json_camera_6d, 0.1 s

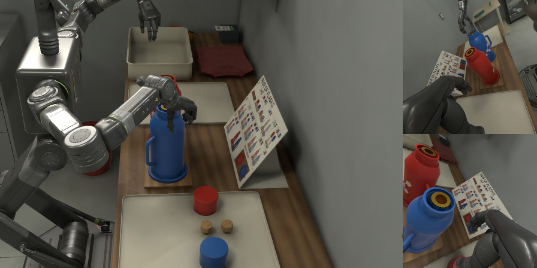R -71 -32 1593, -2 81 59, 66 -43 62, 64, tips 15 7 124, 24 86 125, 6 86 125, -10 41 66, -22 40 59. L -233 -429 2037, -4 82 57, -51 -51 70, 76, tips 15 -1 124, 24 -92 125, 7 -93 125, -10 -40 65, -21 -39 60. Base. Camera 1181, 4 -82 -57
{"right": {"position": [-0.071, -0.032, 1.593], "rotation": [-0.752, -0.403, 0.522, 0.659, -0.430, 0.617], "gripper": 0.064, "thumb": [0.015, 0.007, 0.124], "index": [0.024, 0.086, 0.125], "middle": [0.006, 0.086, 0.125], "ring": [-0.010, 0.041, 0.066], "little": [-0.022, 0.040, 0.059]}, "left": {"position": [-0.233, -0.429, 2.037], "rotation": [-0.860, 0.260, -0.440, -0.509, -0.506, 0.696], "gripper": 0.076, "thumb": [0.015, -0.001, 0.124], "index": [0.024, -0.092, 0.125], "middle": [0.007, -0.093, 0.125], "ring": [-0.010, -0.040, 0.065], "little": [-0.021, -0.039, 0.060]}, "base": [0.000, 0.000, 0.000]}

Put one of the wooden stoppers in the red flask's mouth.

{"right": {"position": [-0.055, 0.021, 1.585], "rotation": [-0.763, -0.389, 0.515, 0.645, -0.432, 0.630], "gripper": 0.065, "thumb": [0.015, 0.007, 0.124], "index": [0.024, 0.086, 0.125], "middle": [0.006, 0.087, 0.125], "ring": [-0.010, 0.040, 0.066], "little": [-0.021, 0.040, 0.059]}, "left": {"position": [-0.233, -0.429, 2.037], "rotation": [-0.859, 0.260, -0.440, -0.510, -0.506, 0.696], "gripper": 0.076, "thumb": [0.014, -0.001, 0.124], "index": [0.024, -0.092, 0.125], "middle": [0.006, -0.093, 0.125], "ring": [-0.010, -0.040, 0.065], "little": [-0.022, -0.039, 0.060]}, "base": [0.000, 0.000, 0.000]}
